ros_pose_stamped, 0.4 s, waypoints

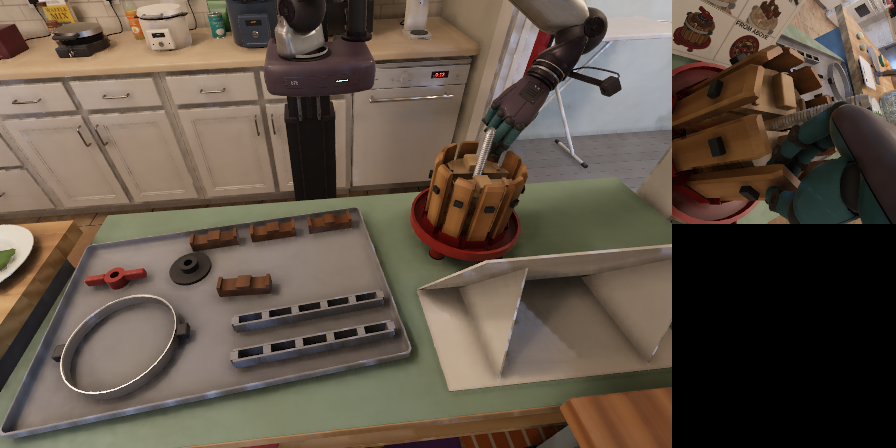R 433 374 1047, -20 -27 -94, 74 -68 3, 7, tips 14 35 124, 24 57 125, 6 57 125, -10 42 56, -22 42 51. Base. Camera 1012 1 1415, -73 5 -68, 9 100 -2
pose: {position: {x: 0.4331, y: 0.3745, z: 1.0473}, orientation: {x: 0.904, y: 0.393, z: -0.149, w: 0.083}}
gripper: {position: 0.0066}
thumb: {thumb_x: 0.0142, thumb_y: 0.0353, thumb_z: 0.1238}
index: {index_x: 0.0240, index_y: 0.0567, index_z: 0.1252}
middle: {middle_x: 0.0056, middle_y: 0.0572, middle_z: 0.1253}
ring: {ring_x: -0.0104, ring_y: 0.0421, ring_z: 0.0559}
little: {little_x: -0.0221, little_y: 0.0423, little_z: 0.0508}
base: {forward: 0.0000, left: 0.0000, turn_left: 0.000}

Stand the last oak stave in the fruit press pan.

pose: {position: {x: 0.4329, y: 0.3741, z: 1.0440}, orientation: {x: 0.904, y: 0.393, z: -0.149, w: 0.083}}
gripper: {position: 0.0000}
thumb: {thumb_x: 0.0157, thumb_y: 0.0448, thumb_z: 0.1208}
index: {index_x: 0.0225, index_y: 0.0512, index_z: 0.1232}
middle: {middle_x: 0.0056, middle_y: 0.0522, middle_z: 0.1233}
ring: {ring_x: -0.0106, ring_y: 0.0424, ring_z: 0.0558}
little: {little_x: -0.0215, little_y: 0.0418, little_z: 0.0511}
